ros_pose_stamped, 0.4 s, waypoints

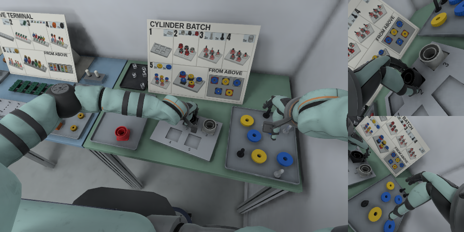R 370 -398 203, 0 0 -100, 100 0 0, 81, tips 13 -10 103, 20 89 104, 5 90 105. L 467 -172 37, 0 0 -100, -92 40 0, 47, tips 14 -8 105, 20 -67 106, 4 -67 106. Base. Camera 74 -198 661, 54 12 -83, 11 -99 -8
right_pose: {position: {x: 0.3696, y: -0.3982, z: 0.2033}, orientation: {x: -0.707, y: -0.707, z: 0.000, w: 0.002}}
right_gripper: {position: 0.0806}
right_thumb: {thumb_x: 0.0126, thumb_y: -0.0103, thumb_z: 0.1033}
right_index: {index_x: 0.0199, index_y: 0.0889, index_z: 0.1043}
right_middle: {middle_x: 0.0053, middle_y: 0.0896, middle_z: 0.1053}
left_pose: {position: {x: 0.4673, y: -0.1717, z: 0.0367}, orientation: {x: -0.547, y: 0.837, z: -0.002, w: 0.001}}
left_gripper: {position: 0.0466}
left_thumb: {thumb_x: 0.0136, thumb_y: -0.0078, thumb_z: 0.1046}
left_index: {index_x: 0.0198, index_y: -0.0672, index_z: 0.1059}
left_middle: {middle_x: 0.0041, middle_y: -0.0669, middle_z: 0.1057}
base: {forward: 0.0000, left: 0.0000, turn_left: 0.000}

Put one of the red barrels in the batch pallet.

right_pose: {position: {x: 0.3696, y: -0.3982, z: 0.2036}, orientation: {x: -0.707, y: -0.707, z: 0.000, w: 0.001}}
right_index: {index_x: 0.0200, index_y: 0.0889, index_z: 0.1043}
right_middle: {middle_x: 0.0049, middle_y: 0.0896, middle_z: 0.1053}
left_pose: {position: {x: 0.4704, y: -0.1635, z: 0.0697}, orientation: {x: -0.547, y: 0.837, z: -0.002, w: 0.001}}
left_gripper: {position: 0.0749}
left_thumb: {thumb_x: 0.0125, thumb_y: 0.0060, thumb_z: 0.1045}
left_index: {index_x: 0.0187, index_y: -0.0857, index_z: 0.1058}
left_middle: {middle_x: 0.0041, middle_y: -0.0846, middle_z: 0.1055}
